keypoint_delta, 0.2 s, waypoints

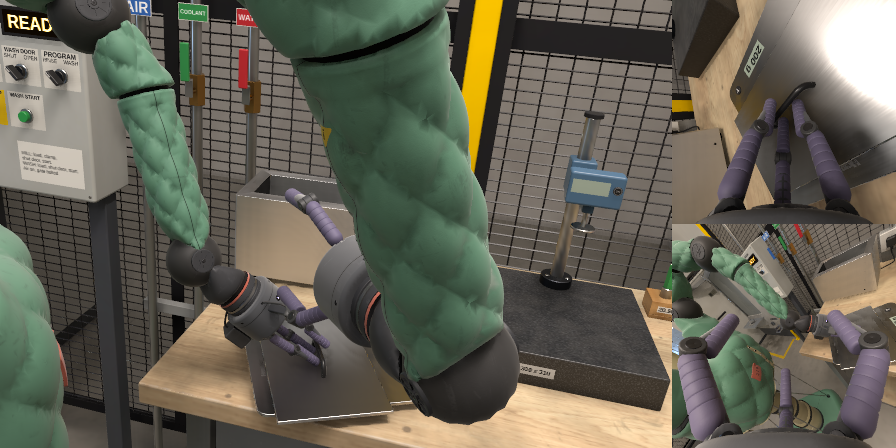R -4 254 566, -43 7 90, 90 6 42, 102. L 7 552 823, 73 67 16, -11 35 -93, 23. Camera 1497, 3 38 92, 100 -7 0

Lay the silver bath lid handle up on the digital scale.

R500500500500500500501500500 L487484496499506486502495516
